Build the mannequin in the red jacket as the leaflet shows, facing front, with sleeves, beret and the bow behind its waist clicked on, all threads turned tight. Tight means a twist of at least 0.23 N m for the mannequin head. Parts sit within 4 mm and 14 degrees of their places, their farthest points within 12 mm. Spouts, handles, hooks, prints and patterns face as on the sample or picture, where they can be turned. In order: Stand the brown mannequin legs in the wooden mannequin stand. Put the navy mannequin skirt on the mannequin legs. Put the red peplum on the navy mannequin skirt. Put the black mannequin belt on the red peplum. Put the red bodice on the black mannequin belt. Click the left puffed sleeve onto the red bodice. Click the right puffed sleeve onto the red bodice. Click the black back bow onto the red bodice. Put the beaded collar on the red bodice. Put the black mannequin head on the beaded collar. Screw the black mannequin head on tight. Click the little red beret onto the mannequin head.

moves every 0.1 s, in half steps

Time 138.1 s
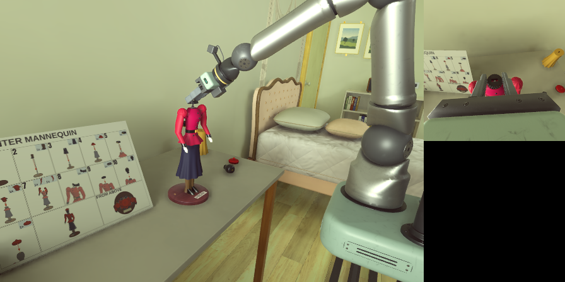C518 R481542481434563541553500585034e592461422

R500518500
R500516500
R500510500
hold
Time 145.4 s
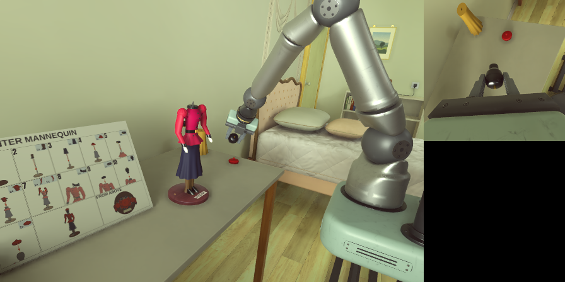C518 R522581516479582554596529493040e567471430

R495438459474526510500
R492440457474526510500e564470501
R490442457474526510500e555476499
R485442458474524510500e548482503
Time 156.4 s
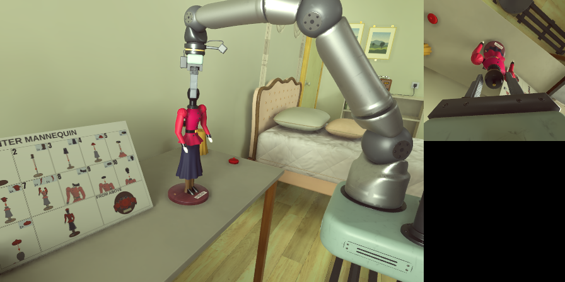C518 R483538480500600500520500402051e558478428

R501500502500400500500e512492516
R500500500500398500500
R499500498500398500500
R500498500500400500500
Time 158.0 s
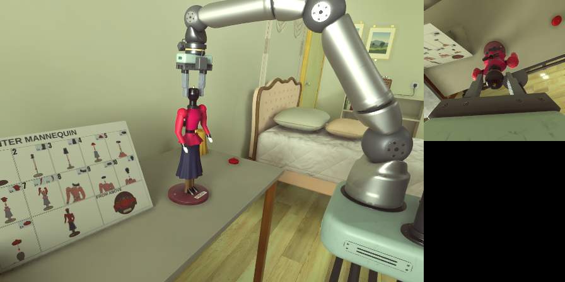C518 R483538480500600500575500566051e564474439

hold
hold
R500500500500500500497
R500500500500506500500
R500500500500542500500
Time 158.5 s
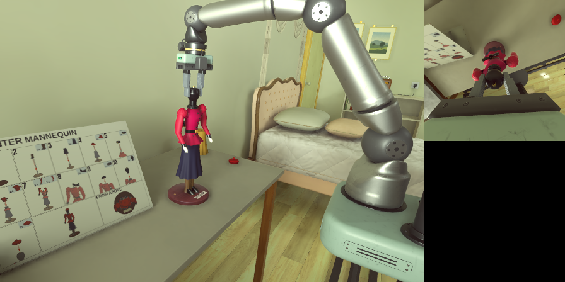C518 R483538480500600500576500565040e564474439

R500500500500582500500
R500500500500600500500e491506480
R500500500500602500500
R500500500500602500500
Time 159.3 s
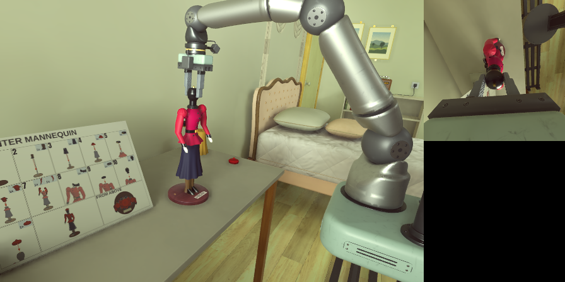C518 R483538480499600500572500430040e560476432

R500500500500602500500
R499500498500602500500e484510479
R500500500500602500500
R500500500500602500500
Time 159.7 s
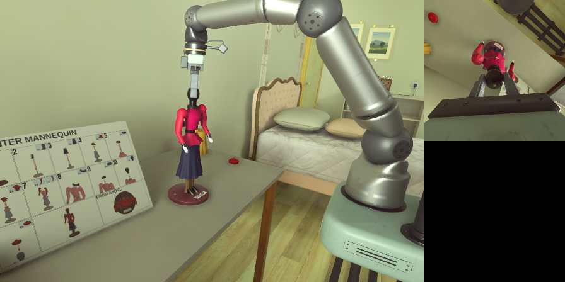C518 R483538480500600500502500400040e558478428

R498500501500602500500
R498500501500602500500e481518479
R498500501500604500500
R498500501500604500500
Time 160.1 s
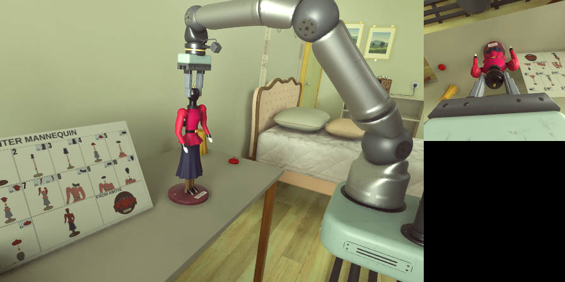C518 R483538480500600500431500427040e554482423

R500500500500602500500
R500500500500602500500e482520480
R500500500500602500500
R500500500502602499500
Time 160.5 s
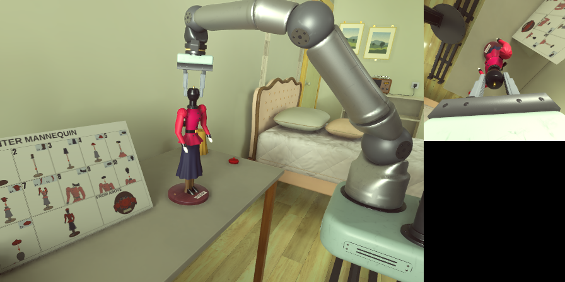C518 R483538480500600500400500496040e551485420

R500500500500602500500
R500500500500602500500e480524484
R500500500500604500500
R500500500500602500500
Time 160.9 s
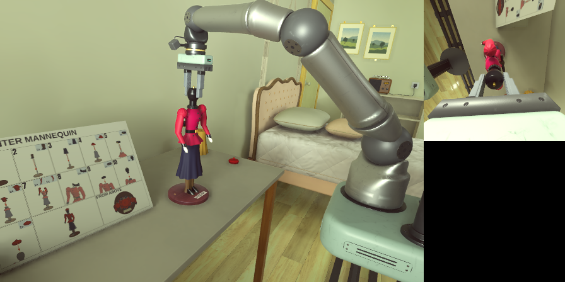C518 R483538480500600500420500560040e547490416

R500500500500602500500e480524488
R500500500500602500500
R500500500500604500500
R500500500500604500500e481526490
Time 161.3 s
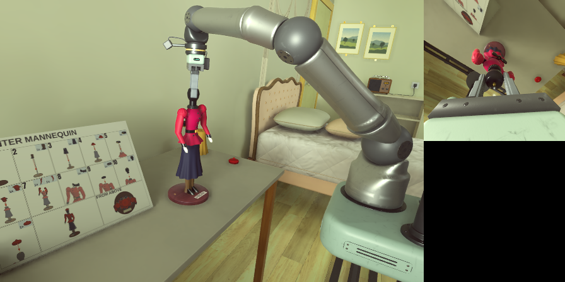C518 R483538480500600500485500599040e543495414

R499500498499598498500
R499500498499580498500
R499498498500558500500
R499498498500530500500
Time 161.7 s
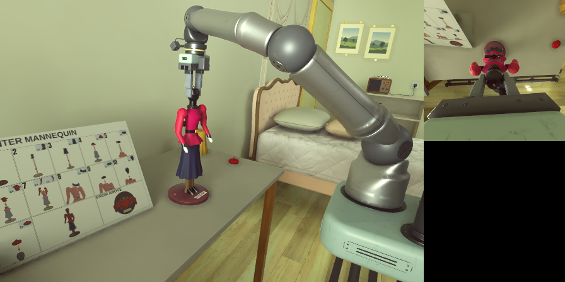C518 R483538480500600500553500585040e541499413

R499498498500510500500
hold
hold
R499498498500498500512
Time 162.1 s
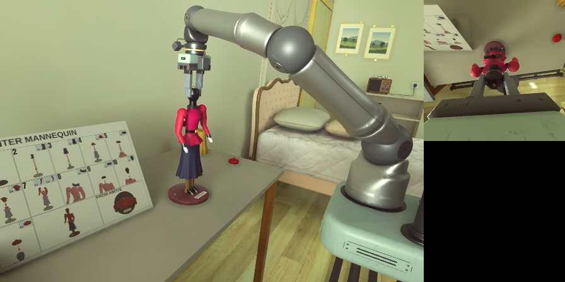C518 R483538480500600500557500582040e540499412

hold
R500500500
hold
R500500500500492500500
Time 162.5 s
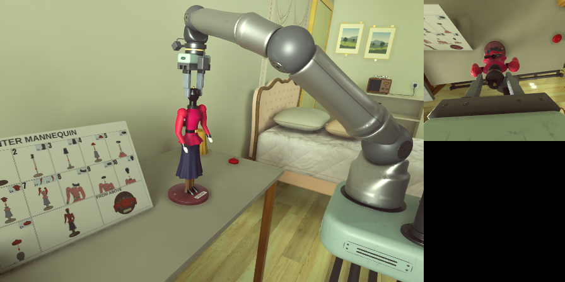C518 R483538480500600500557500582052e540499413

R500500500500456500500e503494501
R500500500500418500500
R500500500500402500500
R501500502500398500500e517480506
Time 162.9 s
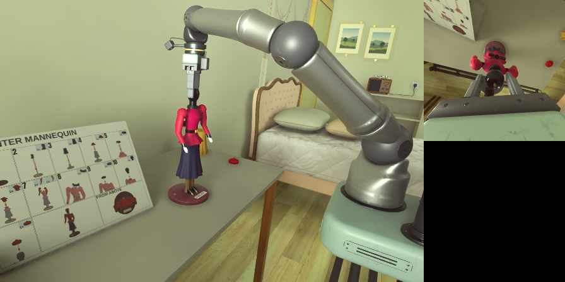C518 R483538480500600500509500600052e542496414

R501500502500398500500
R500500500500398500500
R500498500501398502500
R500500500500398500500e515480510
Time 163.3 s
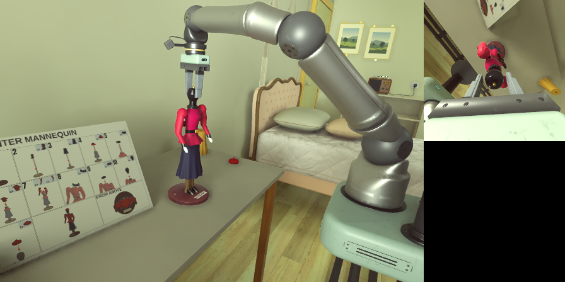C518 R483538480500600500437500578052e547490416

R500500500500398500500
R500500500500400500500
R502498499500400500500e516480516
R500500500500398500500
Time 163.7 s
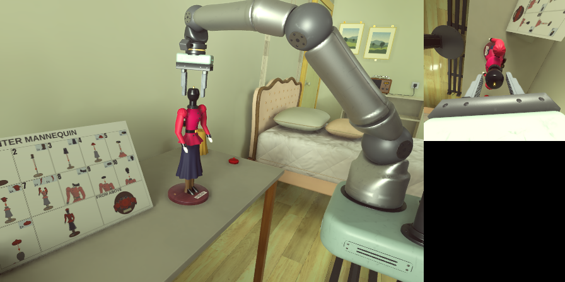C518 R483538480500600500401500512052e550486419

R500500500500398500500
R501500502500398500500e514484517
R500500500500398500500
R500500500500398500500
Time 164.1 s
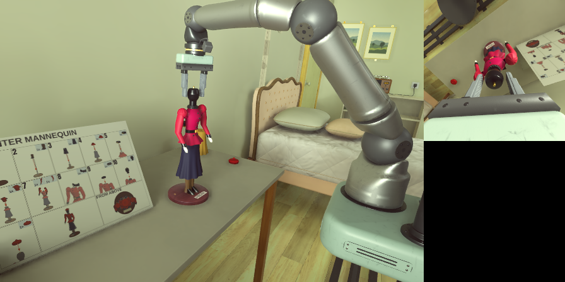C518 R483538480500600500416500446052e554482423

R500498500500398500500
R500500500500398500500e512490516
R500500500500400500500
R500500500500400500500
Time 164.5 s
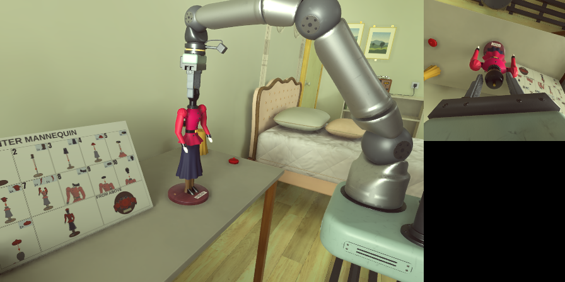C518 R483538480500600500486500401052e557479427

R500500500500398500500
R500500500500398500500e509490516
R500500500500398500500
R500502500500398500500
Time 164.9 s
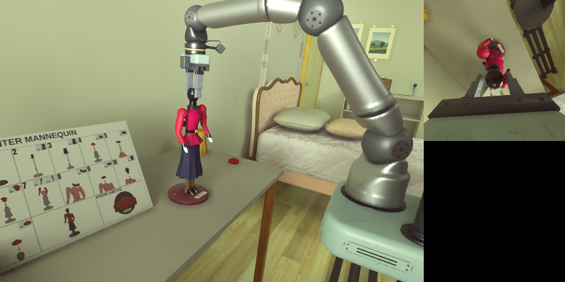C518 R483538479500600500559500420052e559477431

R501500502500398500500
R500498500500398500500
R500500500500400500500e507496512
R500500500500400500500
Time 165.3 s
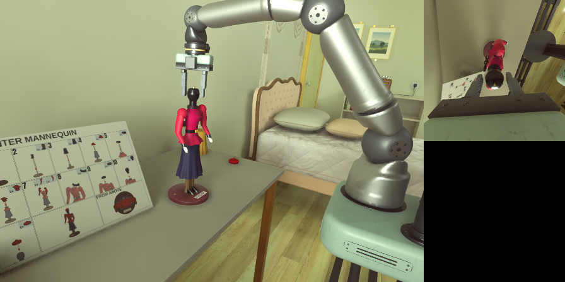C518 R483538480500600500597500475052e562475435

R500500500500398500500
R500500500501400502500
R500500500500420500500
R500500500500444500500
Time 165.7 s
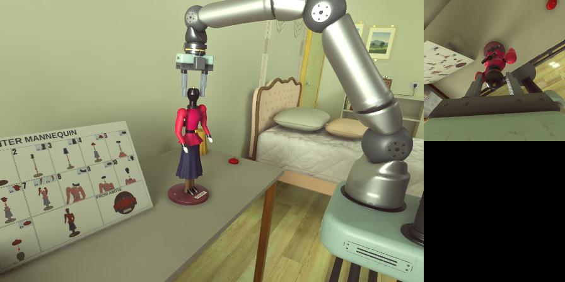C518 R483538480500600500586500552052e564474439

R498500501500470500500
R500500500498490501500
hold
R500500500500500500500
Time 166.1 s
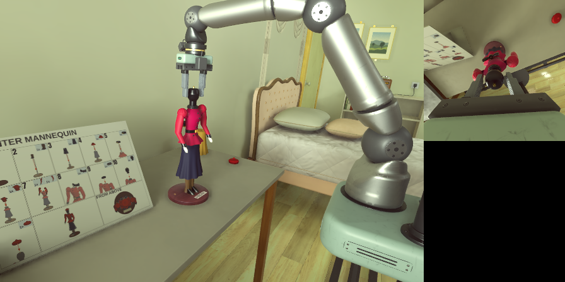C518 R483538480500600500577500563052e564474440

R500498500500500500486
R500500500
hold
hold
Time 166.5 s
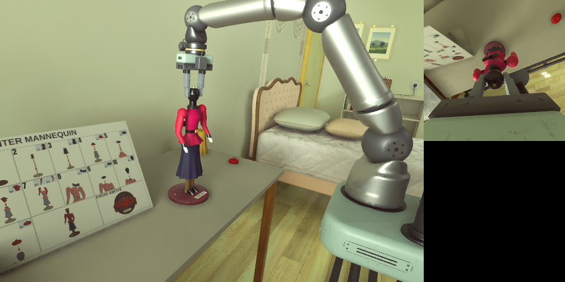C518 R483538480500600500577500563040e564474440

R500500500500508500500
R500500500500544500500e494504485
R500500500500582500500
R499500498500598500500
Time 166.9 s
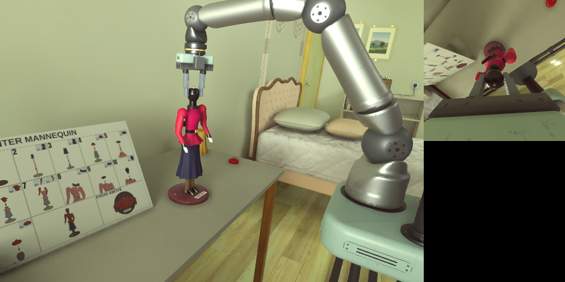C518 R483538480500600500590500544040e563475437

R499500498500600500500
R499500498500602500500
R500500500500602500500e488508479
R499500498500602500500
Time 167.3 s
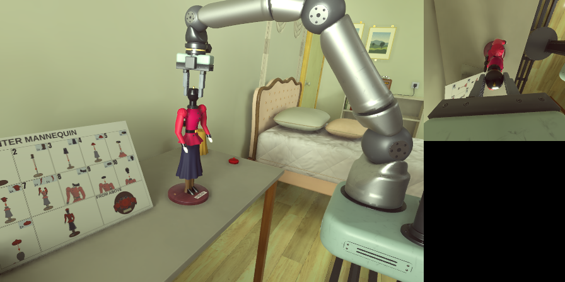C518 R483538480499600500592500461040e561476434

R499500498500602500500
R499500498500602500500
R499500498499602498500e484510479
R497500499499602498500
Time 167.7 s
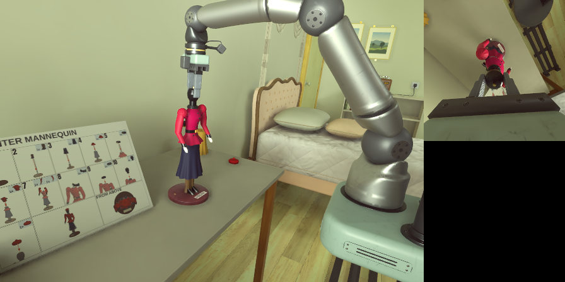C518 R483538480500600500547500412040e559477430

R497500499500602500500
R497500499500602500500
R497500499500602500500e484514479
R498500501500602500500
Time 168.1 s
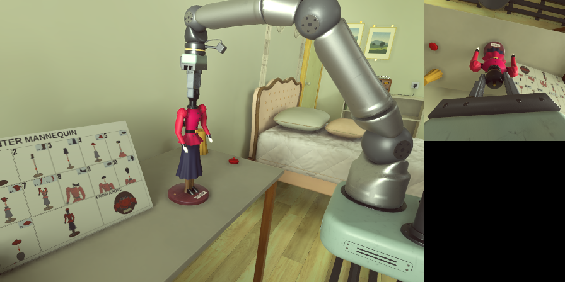C518 R483538480500600500472500404040e556480426

R498500501500602500500
R498500501500600500500e484518479
R498500501502600499500
R498500501502602499500
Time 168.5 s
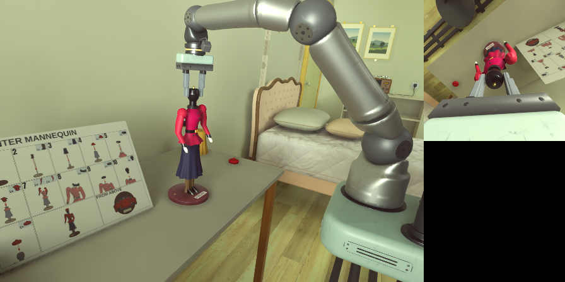C518 R483538480500600500409500459040e552483421

R498500501500602500500
R498500501500602500500e482522480
R500500500502602499500
R500500500502602499500
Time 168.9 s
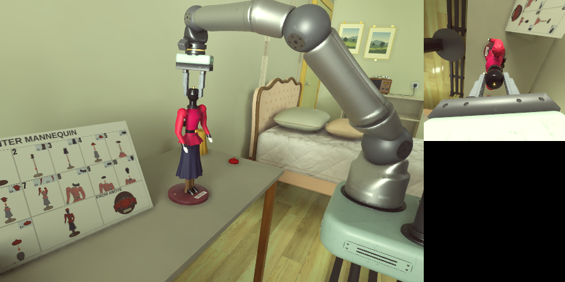C518 R483538480500600500406500535040e549488418

R500500500500602500500
R500500500500602500500e481526486
R500500500500602500500
R500500500500602500500
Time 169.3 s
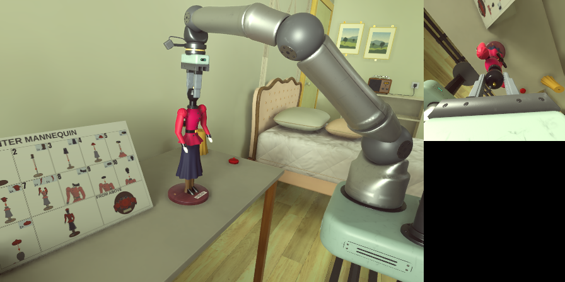C518 R483538480500600500457500591040e545493415

R500500500500602500500e482524489
R500500500500602500500
R500500500500598500500
R500500500502580499500
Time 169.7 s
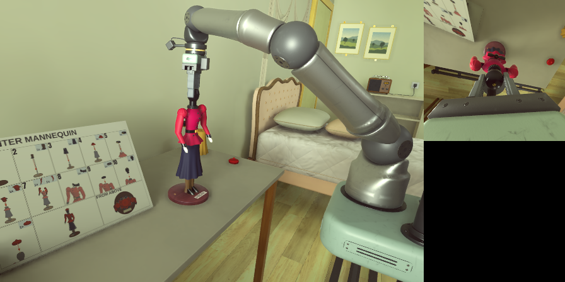C518 R483538480500600500532501595040e542497413

R499500498502558499500e488518495
R499500498500532500500
hold
hold
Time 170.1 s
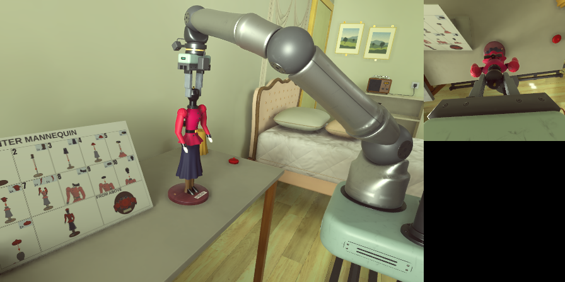C518 R483538480500600500557500582040e540500412

R499500498500498500512
hold
hold
hold
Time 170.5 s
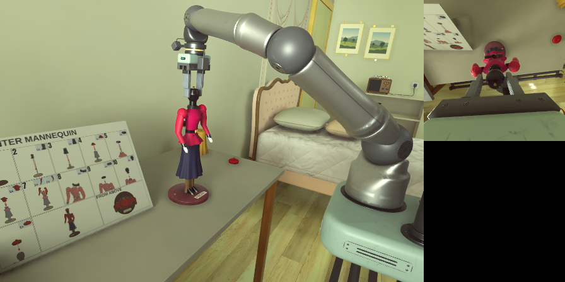C518 R483538479500600500556500583052e540499412

R501500502500492500500
R501500502500458500500
R501500502500420500500e510482506
R500500500500402500500
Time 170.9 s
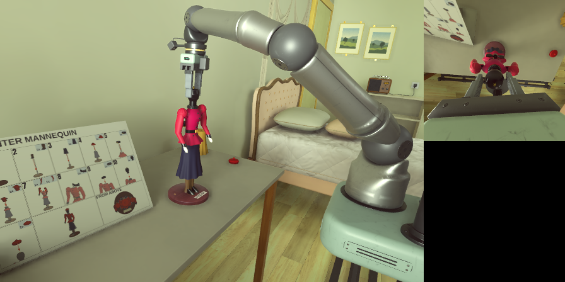C518 R483538480500600500537500593052e541497413

R500500500500398500500
R500498500500398500500e517478509
R500498500500398500500
R499500498500398500500
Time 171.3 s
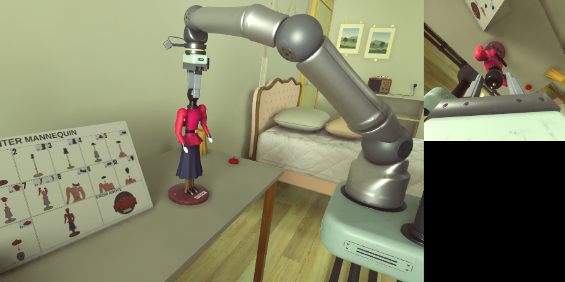C518 R483538480500600500453500588052e545492415

R500500500500398500500e516480512
R500500500500398500500
R500500500500400500500
R503498501500400500500e517480514
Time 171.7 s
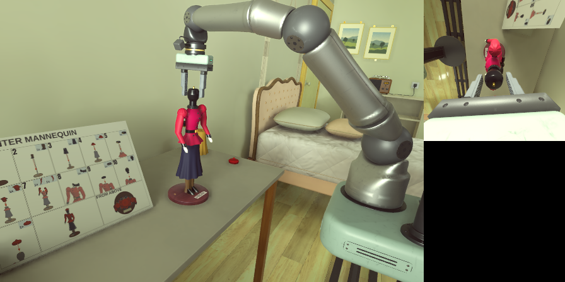C518 R483538480500600500405500530052e549487418

R500500500500398500500
R500502500500398500500
R501500502500398500500
R500500500500398500500e513486515
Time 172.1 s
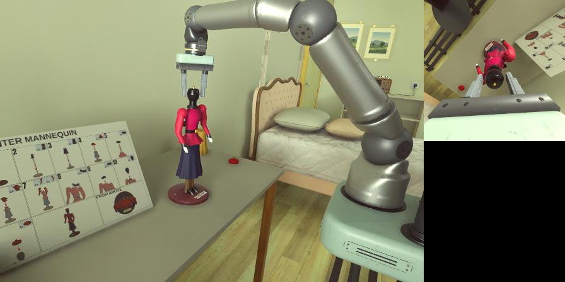C518 R483538480500600500411500455052e553483422

R500500500500398500500
R500500500500398500500
R500498500500400500500
R500500500500400500500e512490516
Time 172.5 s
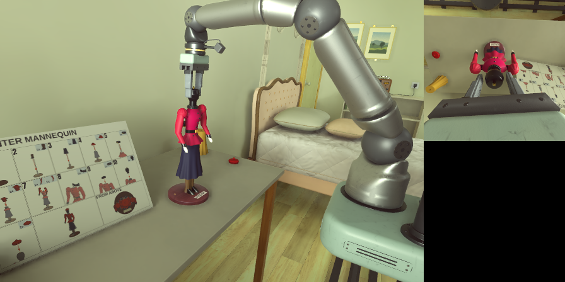C518 R483538480500600500467500405052e556479426

R500500500500398500500
R500500500500398500500
R501500502500398500500
R500500500500398500500e509492516
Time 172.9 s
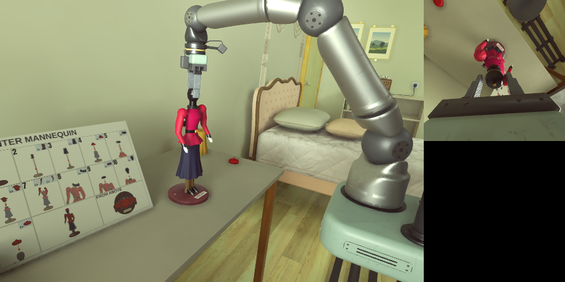C518 R483538480500600500543500410052e559477430

R499500498500398500500
R499500498500398500500
R501500502500400500500
R500500500500400500500e508494514
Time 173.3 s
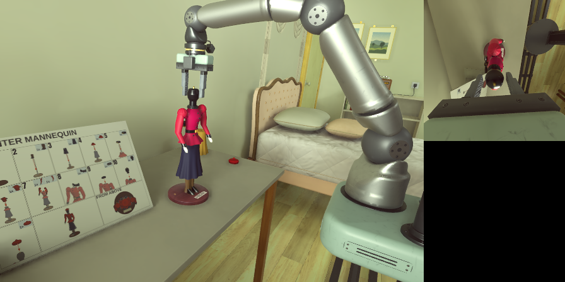C518 R483538480500600500594500465052e561476434

R500500500500398500500
R500500500500398500500
R501500502500402500500
R500500500500420500500
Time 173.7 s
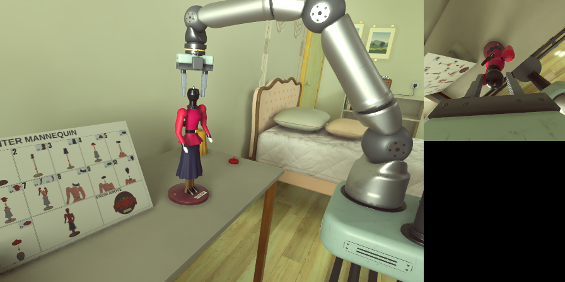C518 R483538480500600500592500539052e563474438

R499500498500442500500
R500500500500470500500e500500500
hold
hold
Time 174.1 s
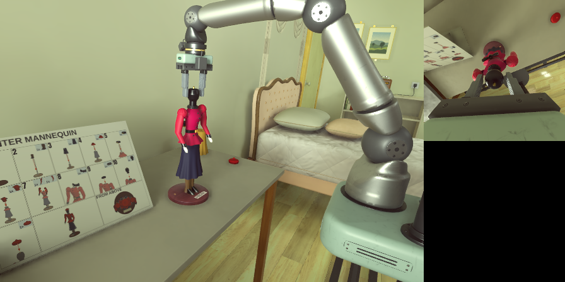C518 R483538480500600500578500563052e564474439

R500500500500500500500
hold
R500500500500500500486
hold
hold
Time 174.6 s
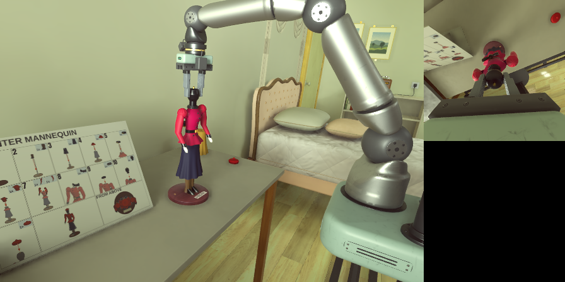C518 R483538480500600500578500563040e564474439

hold
R500500500498508501500
R500500500500544500500
R498500501500580500500
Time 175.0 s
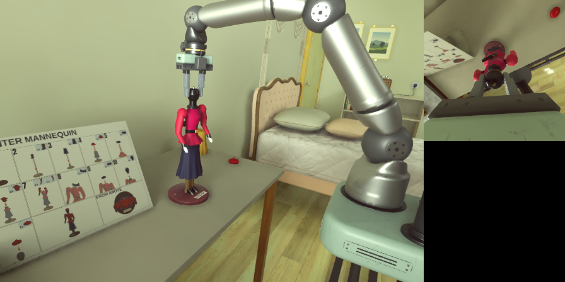C518 R483538480500600500586500551040e563474438

R498500501500598500500
R500500500500602500500e490506478
R500500500501602502500
R500500500500602500500
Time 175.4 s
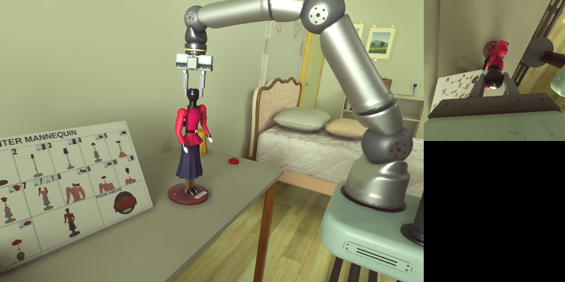C518 R483538480500600500598500478040e562475434

R500500500500602500500
R500500500502602499500e488508479
R500500500502600499500
R500500500500600500500
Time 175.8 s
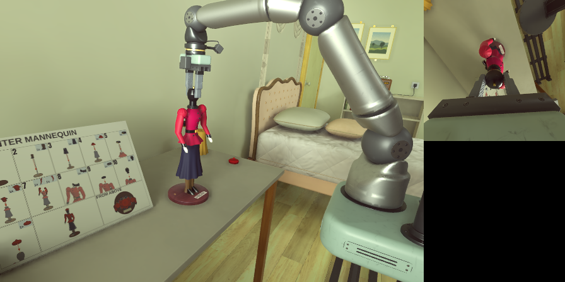C518 R483538480500600500555500416040e559477431

R500500500500602500500e487510480
R500500500500602500500
R500500500500602500500
R500500500500602500500e484514479
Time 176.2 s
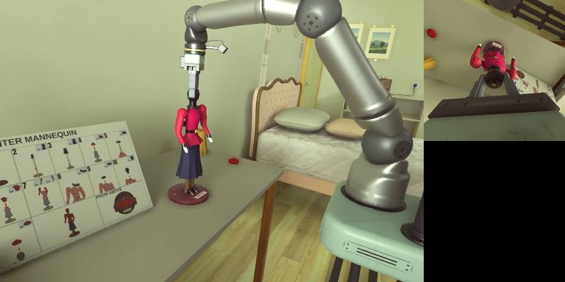C518 R483538480500600500481500402040e557479427

R500498500500602500500
R500498500500602500500
R500498500500602500500e484518479
R500498500500600500500
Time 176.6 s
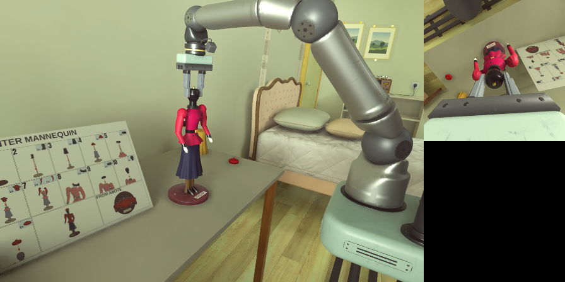C518 R483538480500600500423500436040e553482422

R500498500502602499500
R500498500500602500500
R499498498500602500500e481522483
R499498498500602500500
